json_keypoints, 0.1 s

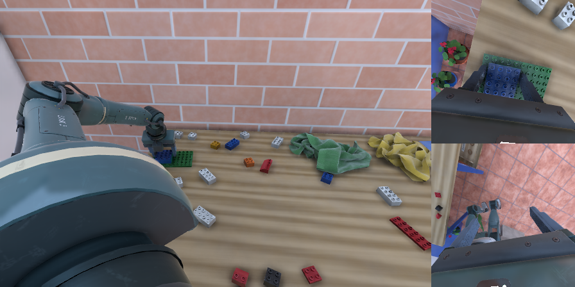R 330 -301 366, 0 0 -100, 0 -100 0, 110. L 313 736 26, 20 28 -94, 82 -57 0, 71. Base. Head 54 34. Camera 81 71 534, 49 67 -57, 81 -59 0
{"right": {"points": [329.9, -301.2, 486.1, 330.0, -236.1, 366.2, 329.8, -366.1, 366.1]}, "left": {"points": [289.3, 702.6, 138.4, 350.3, 710.2, 25.8, 275.4, 762.2, 25.6]}, "base": [0.0, 0.0, 0.000], "head": [0.940, 0.601]}

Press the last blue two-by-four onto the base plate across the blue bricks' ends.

{"right": {"points": [330.0, -301.2, 485.6, 330.0, -236.2, 365.7, 329.8, -366.2, 365.6]}, "left": {"points": [289.3, 702.7, 140.5, 352.8, 708.5, 27.8, 273.0, 764.0, 27.6]}, "base": [0.1, -0.1, 0.000]}
